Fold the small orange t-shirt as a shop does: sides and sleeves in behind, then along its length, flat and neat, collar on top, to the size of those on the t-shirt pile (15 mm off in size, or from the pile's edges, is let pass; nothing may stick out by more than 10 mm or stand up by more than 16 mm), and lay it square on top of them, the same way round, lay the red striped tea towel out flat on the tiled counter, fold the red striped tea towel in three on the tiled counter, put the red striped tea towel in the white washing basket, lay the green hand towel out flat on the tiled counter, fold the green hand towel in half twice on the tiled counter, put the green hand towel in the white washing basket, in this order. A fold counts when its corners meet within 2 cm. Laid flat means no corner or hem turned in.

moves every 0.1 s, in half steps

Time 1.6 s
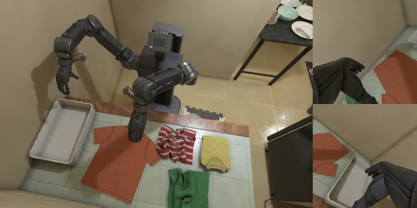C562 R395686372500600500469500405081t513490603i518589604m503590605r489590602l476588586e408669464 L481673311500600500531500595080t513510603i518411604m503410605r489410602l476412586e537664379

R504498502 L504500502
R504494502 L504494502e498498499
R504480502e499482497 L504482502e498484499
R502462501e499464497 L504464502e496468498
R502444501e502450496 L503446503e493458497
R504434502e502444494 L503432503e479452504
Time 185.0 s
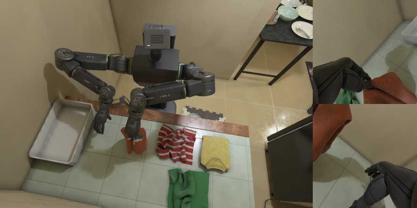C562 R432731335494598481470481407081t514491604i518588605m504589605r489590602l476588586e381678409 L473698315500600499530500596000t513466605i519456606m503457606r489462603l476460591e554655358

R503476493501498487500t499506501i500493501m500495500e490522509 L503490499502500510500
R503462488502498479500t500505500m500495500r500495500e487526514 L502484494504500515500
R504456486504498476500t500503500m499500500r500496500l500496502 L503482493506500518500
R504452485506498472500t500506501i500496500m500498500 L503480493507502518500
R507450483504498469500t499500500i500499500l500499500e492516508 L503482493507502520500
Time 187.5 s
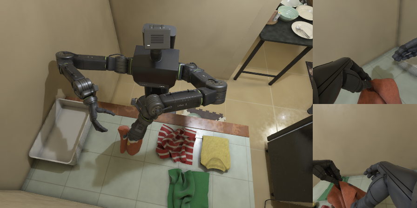C562 R448688324581553474469500405070t512498604i518581605m503581605r489582602l477580590e376688415 L473690312460591513531500595000t513466605i519456606m503457606r489462603l476460591e569663353

hold
hold
hold
R504498500
R506498501
hold
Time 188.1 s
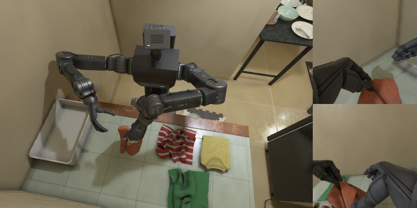C562 R448688324581553474469500405070t512498604i518581605m503581605r489582602l477580590e376688415 L473690312460591513531500595000t513466605i519456606m503457606r489462603l476460591e569663353

hold
hold
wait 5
R511506500
R520514498e506486492
R528522495
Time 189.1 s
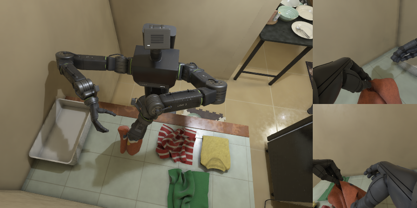C562 R449689323581553474469501405070t512498604i518581605m503581605r489582602l477580590e376687414 L472690312460591513531500595000t513466605i519456606m503457606r489462603l476460591e569663353

R533526494499500502500
R535530493
R538530492
R538530492 L501498503
R538530492
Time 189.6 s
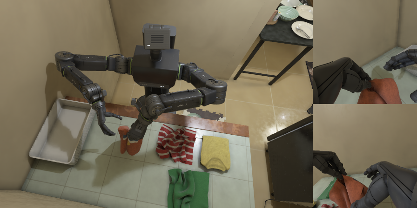C562 R456695321580553474469500405070t512498604i518581605m503581605r489582602l477580590e378684410 L472690312460591513531500595000t513466605i519456606m503457606r489462603l476460591e569663353

R534528493
R528522495
R520514498
hold
hold
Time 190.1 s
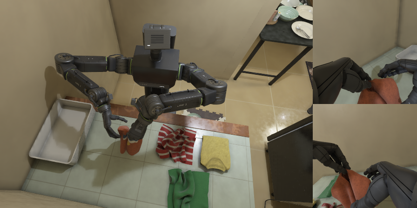C562 R461700320580553474469500405070t512498604i518581605m503581605r489582602l477580590e379683406 L472690312460591513531500595000t513466605i519456606m503457606r489462603l476460591e569663353

hold
hold
Rt500503500i500498500m500497500r500497500l499492502
Rt500506500i500496500m500495500r500495500l499489502
Ri500496500m500495500r500494500
Rt500505500i500496500m500495500r500494500l500493500
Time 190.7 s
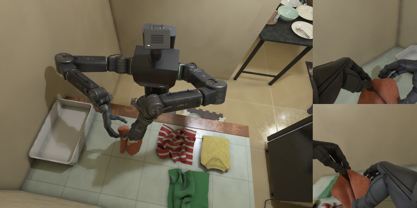C562 R461700320580553474469500405060t513503604i518577605m504576605r489576602l476569591e379683406 L472690312460591513531500595000t513466605i519456606m503457606r489462603l476460591e569663353

Rt500505500i500496500m500495500r500495500l500494500
Rt500505500i500496500m500495500r500495500l500494500
Rt500505500i500496500m500495500r500495500l500494500
Rt500505500i500496500m500495500r500495500l500494500
Rt500505500i500495500m500495500r500495500l500495500
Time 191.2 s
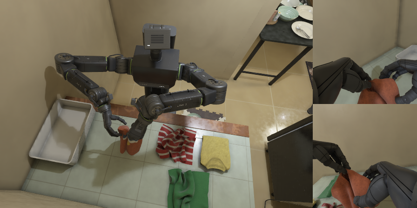C562 R461700320580553474469500405046t513511604i518570605m504568605r489568602l476559591e379683406 L472690312460591513531500595000t513466605i519456606m503457606r489462603l476460591e569663353

Rt500504500i500495500m500495500r500495500l500495500
Rt500504500i500495500m500495500r500495500l501495500
Rt500504500i500495500m500495500r500495500l501495500
Rt500504500i500495500m500495500r500495500l500495500
Rt500504500i500495500m500495500r500495500l500496500
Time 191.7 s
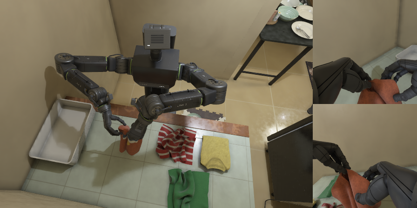C562 R461700320580553474469500405032t513517604i518562605m504560605r490560602l477552592e379683406 L472690312460591513531500595000t513466605i519456606m503457606r489462603l476460591e569663353

Rt500504500i500494500m500495500r500495500l500496500
Rt500505500i500494500m500495500r500495500l500495500
Rt500505500i500494500m500495500r500495500
Rt500505500i500494500m500495500r500495500l500495500
Rt500505500i500494500m500495500r500495500l500495500
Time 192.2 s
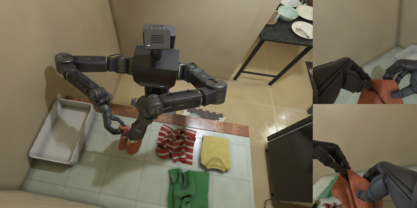C562 R461700320580553474469500405017t513523605i518553606m504552605r489552602l476545592e379683406 L472690312460591513531500595000t513466605i519456606m503457606r489462603l476460591e569663353

Rt500505500i500494500m500495500r500495500l500495500
Rt500505500i500494500m500495500r500495500l501496500
Rt500505500i500494500m500494500r500495500
Rt500506500i500493500m500494500r500495500
Rt500506500i500493499m500494500r500495500
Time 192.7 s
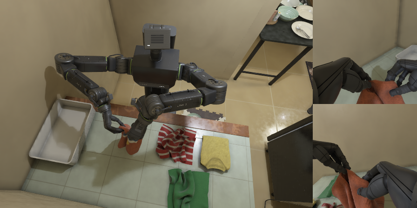C562 R461700320580553474469500405005t512528605i518545606m504545607r489544602l477540592e379683406 L472690312460591513531500595000t513466605i519456606m503457606r489462603l476460591e569663353

Rt500508499i500493498m500493499r500495500
Rt500507498i499496499m500497498r500494500
Rt502519494i498490496m500494496
Rt503529488i498485494m501491495
Rt505536483i498481491m501489494
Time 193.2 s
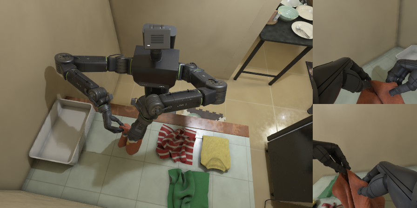C562 R461700320580553474469500405003t512529606i516543606m504544607r489540603l477540592e379683406 L472690312460591513531500595000t513466605i519456606m503457606r489462603l476460591e569663353

Rt505535483
Rm500488494
hold
hold
hold
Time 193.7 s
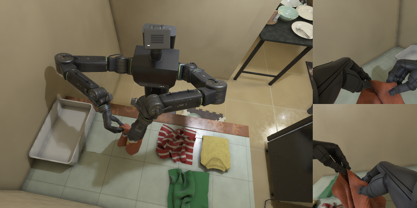C562 R461700320580553474469500405002t512529606i518543606m501544606r489539603l477540592e379683406 L472690312460591513531500595000t513466605i519456606m503457606r489462603l476460591e569663353

Ri497481491
hold
Ri497481491
Rt504535483
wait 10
R500496500500500504500 L504498502501500503500
R498492499502498510500
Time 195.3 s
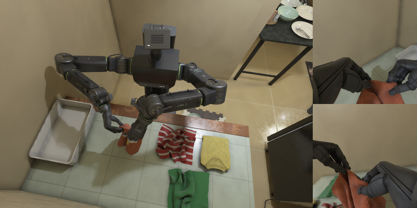C562 R461700320580554474469500405002t512529606i519543606m501544606r489539603l477540592e379683406 L472690312460591513531500595000t513466605i519456606m503457606r489462603l476460591e569663353

R496488498503496514500 L504498502500500504500
R496486500504494517500 L503498503500500504500
R494486498505494519500e513472495 L503500503502500505500
R494484498507494520500
R493482495506494522500 L504500502502500505500
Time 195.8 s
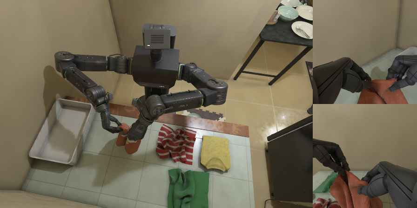C562 R459698319574564478472500404002t512529606i518543606m501544606r489539603l477540592e381679405 L472690312457589514531500595000t513466605i519456606m503457606r489462603l476460591e570664352

R495480496506494522500
R495480496505494524500 L504498502502500505500
R496480494505494524500 L504498502502502505500
R496480494505494524500 L504500502501500507500
R497480492507494525500 L504500502501500507500
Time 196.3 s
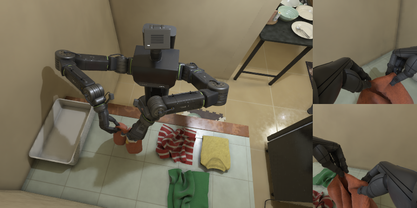C562 R458695318564575484476499403002t513529606i518543606m501544606r489539603l477540592e385673403 L473690312454588515531500595000t513466605i519456606m503457606r489462603l476460591e571665352

R497478492505494524500
R499478493505494524500 L504498502502500505500
R501480494503494523500 L501498503502500505500
R501482494504494521500 L501498503502500505500
R502482494504492521500 L501498503500500504500
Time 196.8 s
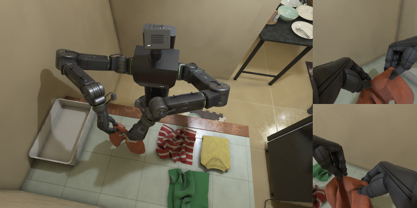C562 R457691316550586490481499402002t513529606i518543606m501543606r489539603l477540592e389668399 L473690312451585516531500595000t513466605i519456606m503457606r489462603l476460591e573666352

R501482494503492519500 L503498503500500504500
R502484494504494517500 L503500503500500504500
R502486496503496514500
R503490499 L502500501501500503500
R502494501500498504500
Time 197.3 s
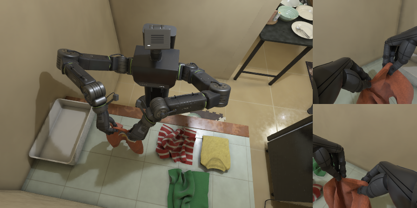C562 R456688315540592494485500401002t513529606i518543606m501543606r489539603l477540592e393665396 L473690312448584517531500595000t513466605i519456606m503457606r489462603l476460591e574667351

hold
L501498503
hold
hold
hold
